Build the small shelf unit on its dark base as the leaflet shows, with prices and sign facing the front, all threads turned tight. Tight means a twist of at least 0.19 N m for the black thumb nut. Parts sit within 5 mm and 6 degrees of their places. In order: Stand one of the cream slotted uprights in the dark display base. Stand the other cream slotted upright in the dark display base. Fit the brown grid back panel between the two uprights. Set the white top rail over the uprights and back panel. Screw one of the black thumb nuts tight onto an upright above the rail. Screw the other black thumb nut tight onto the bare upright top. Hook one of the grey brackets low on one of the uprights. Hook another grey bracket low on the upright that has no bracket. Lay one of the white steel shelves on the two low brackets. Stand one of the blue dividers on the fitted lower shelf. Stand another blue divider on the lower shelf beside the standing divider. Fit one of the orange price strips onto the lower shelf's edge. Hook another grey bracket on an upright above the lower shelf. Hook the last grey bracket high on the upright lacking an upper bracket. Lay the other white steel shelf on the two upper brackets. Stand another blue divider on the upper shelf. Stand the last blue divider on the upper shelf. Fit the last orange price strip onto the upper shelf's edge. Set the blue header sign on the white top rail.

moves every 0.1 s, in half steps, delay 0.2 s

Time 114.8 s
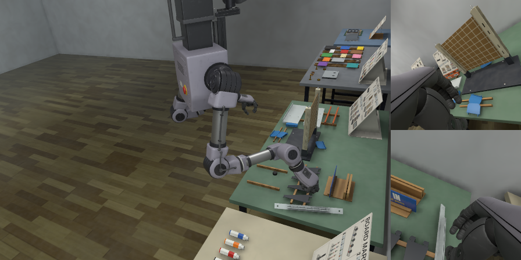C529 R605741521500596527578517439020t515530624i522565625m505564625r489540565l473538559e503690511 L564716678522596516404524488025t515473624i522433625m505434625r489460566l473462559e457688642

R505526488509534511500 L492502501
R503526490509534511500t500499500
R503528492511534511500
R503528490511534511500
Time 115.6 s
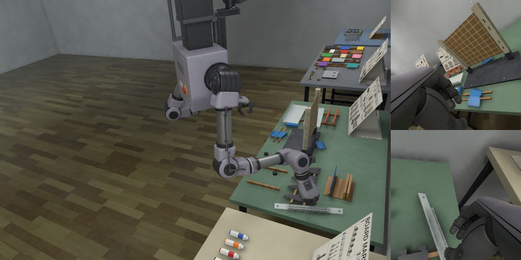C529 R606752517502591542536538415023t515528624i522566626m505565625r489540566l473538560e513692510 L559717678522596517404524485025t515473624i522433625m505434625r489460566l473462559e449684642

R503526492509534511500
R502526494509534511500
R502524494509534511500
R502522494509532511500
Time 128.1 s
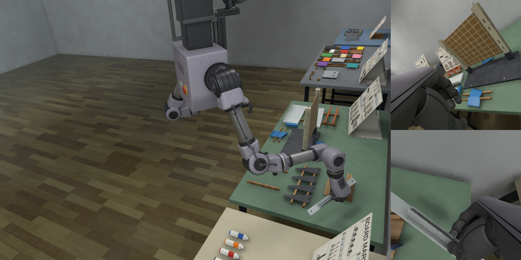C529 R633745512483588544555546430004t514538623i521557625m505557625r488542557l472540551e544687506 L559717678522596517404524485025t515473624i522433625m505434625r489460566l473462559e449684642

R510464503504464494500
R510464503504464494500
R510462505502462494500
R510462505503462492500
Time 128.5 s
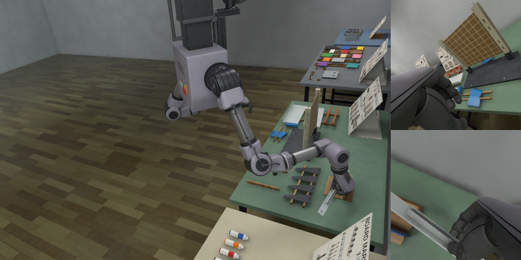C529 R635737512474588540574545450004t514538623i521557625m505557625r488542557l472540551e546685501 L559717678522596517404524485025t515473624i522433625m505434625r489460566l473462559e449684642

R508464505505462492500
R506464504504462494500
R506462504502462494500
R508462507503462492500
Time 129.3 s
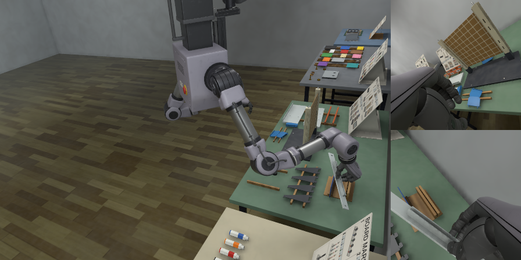C529 R637722514465590526593537500004t514538623i521557625m505557625r488542557l472540551e550679492 L559717678522596517404524485025t515473624i522433625m505434625r489460566l473462559e449684642

R502462504503462490500
R502464504503464490500
R500464504505462492500
R498464504505462492500
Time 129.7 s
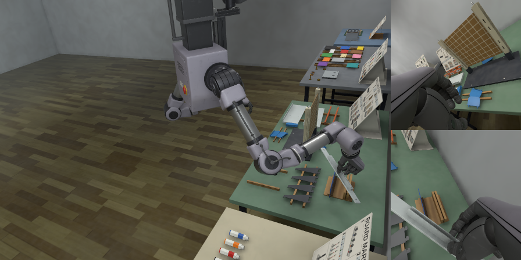C529 R638714514464591519591530527004t514538623i521557625m505557625r488542557l472540551e553675488 L559717678522596517404524485025t515473624i522433625m505434625r489460566l473462559e449684642

R498462502505464490500
R498462502505464490500
R498464502503464490500t505527488i499483493m500486493r500501499l500501499
R496464504503462490500
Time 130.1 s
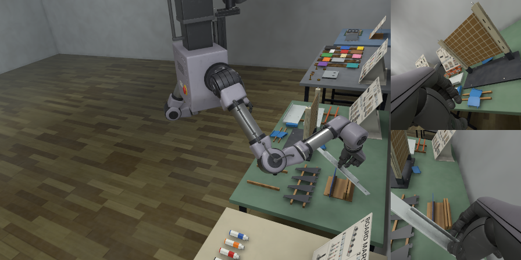C529 R637706515466593511582523552004t514538623i521557625m505557625r488542557l472540551e555671484 L559717678522596517404524485025t515473624i522433625m505434625r489460566l473462559e449684642

R494462502505462490500
R494462500505464492500
R492462499505464490500
R492464501505462490500
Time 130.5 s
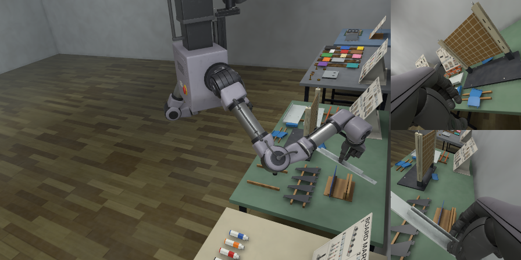C529 R636699515471596505567516573004t515537624i521557625m505556625r488543556l472541551e558667480 L559717678522596517404524485025t515473624i522433625m505434625r489460566l473462559e449684642

R490464499505462490500
R490462497507464490500
R490464497507466492500
R490464497505466492500
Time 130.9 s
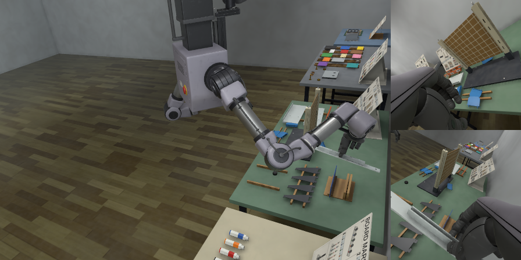C529 R635691515478597501545510589004t515537624i521557625m505556625r488543556l472541551e560663477 L559717678522596517404524485025t515473624i522433625m505434625r489460566l473462559e449684642

R490468497505468492500
R490474495505474492500
R494482498502482496500
R496490500500490498500
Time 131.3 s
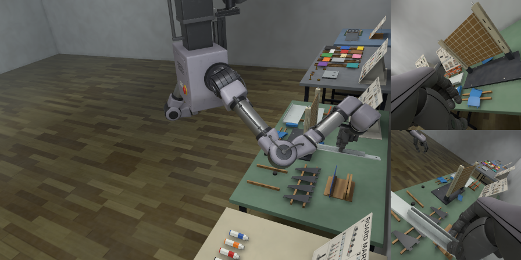C529 R633684515484599500522504597004t515537624i521557625m505556625r488543556l472541551e562658475 L559717678522596517404524485025t515473624i522433625m505434625r489460566l473462559e449684642

hold
hold
hold
hold
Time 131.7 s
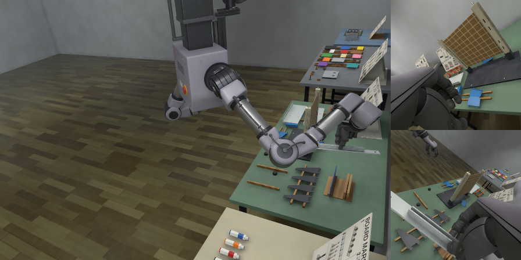C529 R632681514487599499513503599004t515537624i521557625m505556625r488543556l472541551e563657474 L559717678522596517404524485025t515473624i522433625m505434625r489460566l473462559e449684642

B502501506
B505502516
B509504528
B513506540
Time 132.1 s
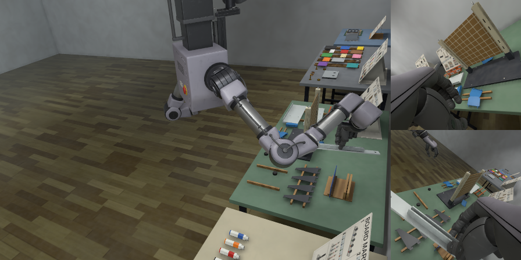C529 R632682515487599499513503599004t515537624i521557625m505556625r488543556l472541551e564657474 L558717679522596517404524485025t515473624i522433625m505434625r489460566l473462559e449684642

B516508550
B519509559
B521510566
B523511573
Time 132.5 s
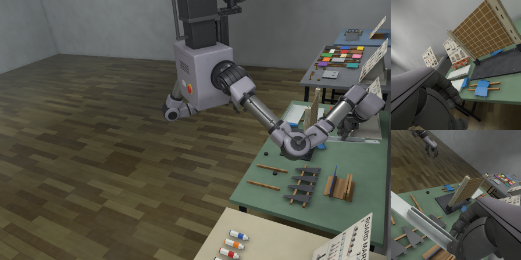C529 R643682534487599498502503600004t515537624i521557625m505556625r488543556l472541551e579657486 L551717689520596519406524474025t515473624i522433625m505434625r489460566l473462559e446684640

B524512578
B524512579
R500500498t503527487i499483491m500488493 B525513581
B525513580
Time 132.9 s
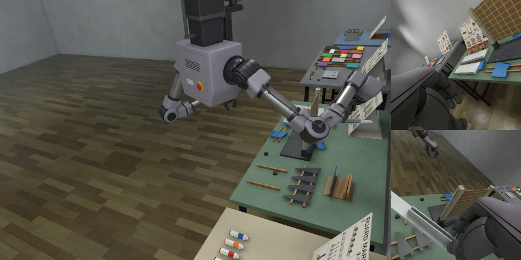C529 R657682573487599495481503598004t515537624i521557625m505556625r488543556l472541551e605657513 L536717705516596523414525456025t515473624i522433625m505434625r489460566l473462559e443684636

B524512575
B522511571
B520510566
B517508556
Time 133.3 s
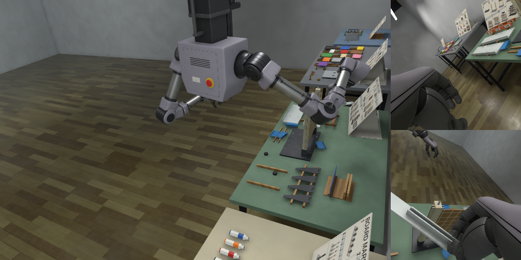C529 R663682619489599492459503591004t514537623i521556624m505556625r488543556l472541551e626657549 L514717720510596526426525437025t515473624i522433625m505434625r489460566l473462559e440684631

B515507548
B512505537
B508504526
B504502514
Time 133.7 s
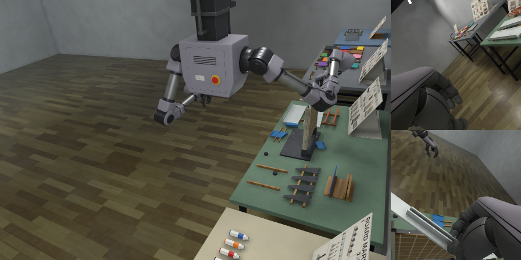C529 R660682654490599490444503583004t514537623i521556624m505556625r488543556l472541551e636657578 L496717727505596527438525425025t515473624i522433625m505434625r489460566l473462559e438684626

hold
hold
hold
hold
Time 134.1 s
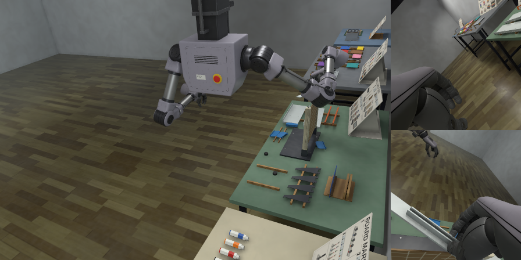C529 R658682664491599490440503580004t514537623i521556624m505556625r488543556l472541551e638657587 L490717728504596527442524422025t515473624i522433625m505434625r489460566l473462559e438684625

hold
R498496498502494498500
R498492496504488498500
R496490494506480498500
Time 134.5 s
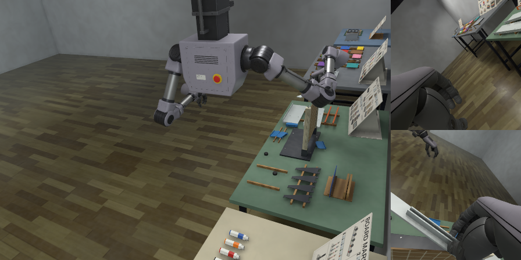C529 R658682663491599490440503580004t514537623i521556624m505556625r488543556l472541551e638657586 L490717728504596527442524422025t515473624i522433625m505434625r489460566l473462559e438684625

R493490491508474497500
R491492491510470497500
R491498489510468497500
R493506491508468499500
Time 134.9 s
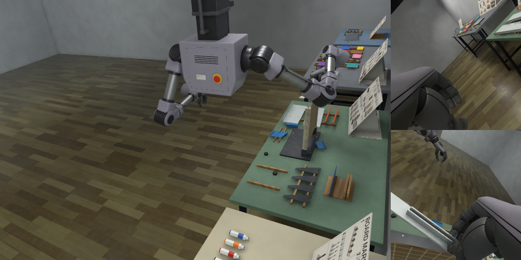C529 R657680662494600493430501571004t514537623i521556624m505556625r488543556l472541551e638656586 L490717728504596527442524422025t515473624i522433625m505434625r489460566l473462559e438684625

R492512493508472499500
R492516497506476498500
R496516498504482498500
R498508500
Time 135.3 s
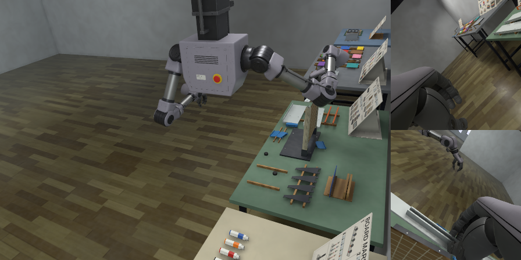C529 R656681661497600499416498553004t514537623i521556624m505556625r488543556l472541551e638656586 L490717728504596527442524422025t515473624i522433625m505434625r489460566l473462559e438684625

hold
hold
hold
R502504500500502500500
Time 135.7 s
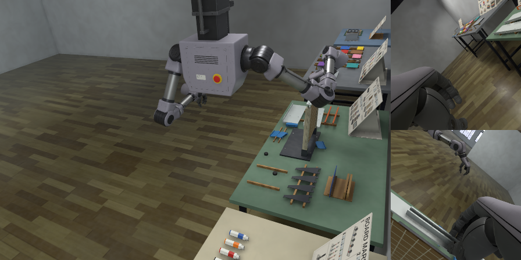C529 R655683660498600501411497546004t514537623i521556624m505556625r488543556l472541551e637658587 L490717728504596527442524422025t515473624i522433625m505434625r489460566l473462559e438684625

R502508500500504500500
hold
R500502500
hold
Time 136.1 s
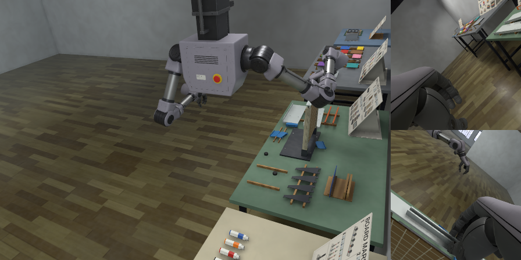C529 R655684660498600501412497548004t514537623i521556624m505556625r488543556l472541551e637658587 L490717728504596527442524422025t515473624i522433625m505434625r489460566l473462559e438684625

hold
R500502500t505527487i499484493
R500504500
R498506500
R498506500502502500500
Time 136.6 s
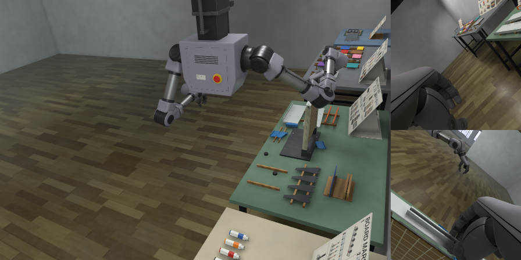C529 R655685660498600501412497548004t515537623i521556624m505556625r488543556l472541551e637658587 L490717728504596527442524422025t515473624i522433625m505434625r489460566l473462559e438684625

R500508500
R502512498500500500500
R502514498
R500518498
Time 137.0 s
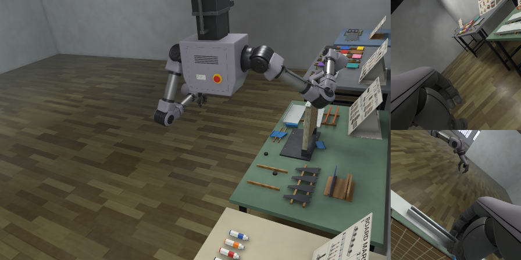C529 R655686660498600502413497549004t515538623i521557624m505556624r488543556l472541551e637658586 L491717728504596527442524422025t515473624i522433625m505434625r489460566l473462559e438684625

R500520498
R498522498t504528487i499486494m500486493
R496524496
R496526496
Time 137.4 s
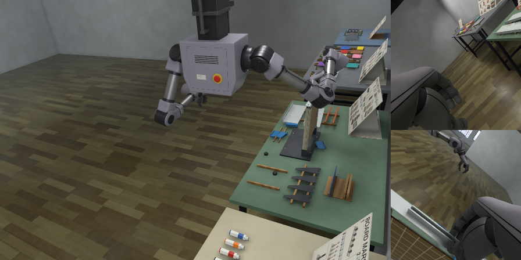C529 R656686661498600502413497548004t515538623i521557624m505556624r488543556l472541551e637658586 L491717728504596527442525422025t515473624i522433625m505434625r489460566l473462559e438684625

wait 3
R496522496
R496520498
R498514498
R500508498
R500502500
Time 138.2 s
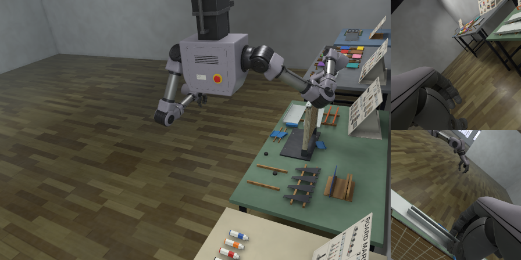C529 R656686661498600502413497548004t515538623i521557624m505556624r488543556l472541551e637658586 L491717728504596527442524422025t515473624i522433625m505434625r489460566l473462559e438684625

R502496500
R502494502
R502492502
hold
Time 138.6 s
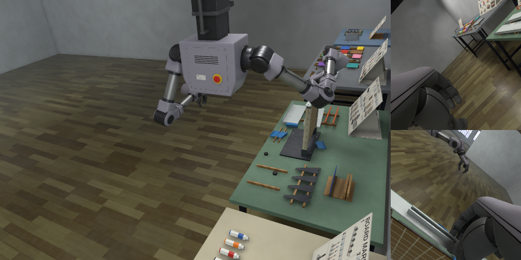C529 R656685660498600502413497549004t515538623i521557624m505556624r488543556l472541551e637658587 L490717728504596527442524422025t515473624i522433625m505434625r489460566l473462559e438684625

hold
hold
hold
R498500500500498500500
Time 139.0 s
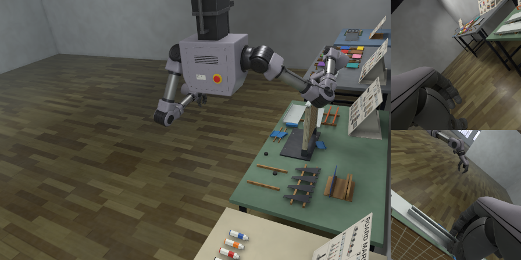C529 R656684661498600502413497549004t515538623i521557624m505556624r488543556l472541551e637658587 L490717728504596527442524422025t515473624i522433625m505434625r489460566l473462559e438684625

R496500500500496500500
R496502500500494502500
R496504498500494502500
R498508498500496502500
R498512498
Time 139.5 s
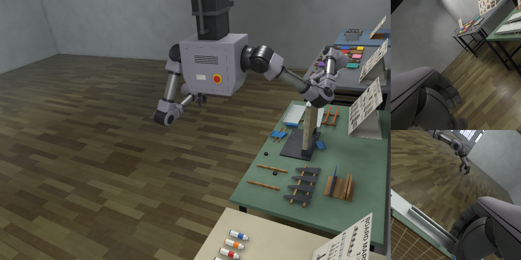C529 R656685661497600502411496546004t515538623i521557624m505556624r488543556l472541551e637658588 L490717728504596527442524422025t515473624i522433625m505434625r489460566l473462559e438684625

R500512500
R502510500
R502508498
R502508498
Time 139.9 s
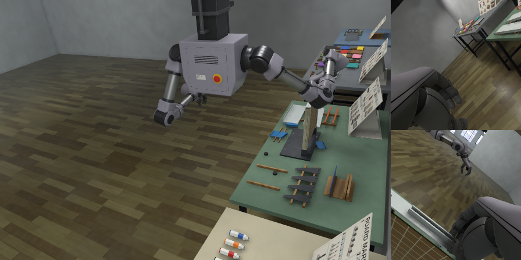C529 R655687660496600502411496545004t515538623i521557624m505556624r488543556l472541551e636659588 L490717728504596527442524422025t515473624i522433625m505434625r489460566l473462559e438684625

hold
R502504500
hold
hold
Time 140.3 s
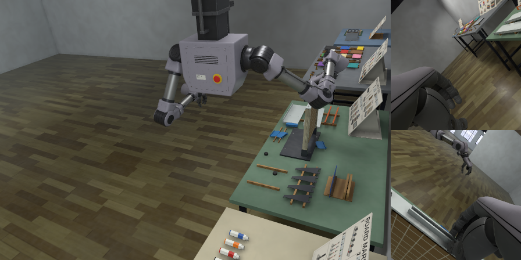C529 R656689660496600502411496545004t515538623i521557624m505556624r488543556l472541551e636660588 L490717728504596527442524422025t515473624i522433625m505434625r489460566l473462559e438684625

R500502500t503521491i499489496m500489495
Rt501507498i500496499m500496499
Rt500499500i500501500m500501500
hold
Ri500501500
Rt500500499i500501500m500501500
Rt500497500i500503500m500503500
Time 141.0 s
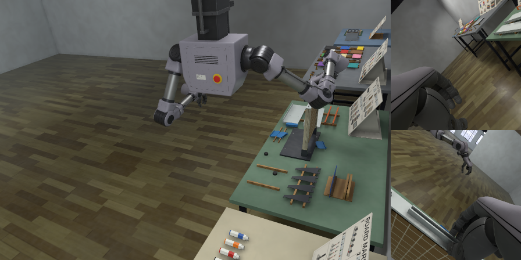C529 R656689660496600502411496545008t515536623i521559625m505558625r488543556l472541551e636660588 L490717728504596527442524422025t515473624i522433625m505434625r489460566l473462559e438684625

Rt500493500i501507500m500508500r500499503l500499502
Rt500493501i501509500m500509500r500497506l500499504
Ri501508500m500505500r500497506l500499504
R500498500t500498501i500502501r500498506l500499505
R500494500i500498501r500500504l500499504
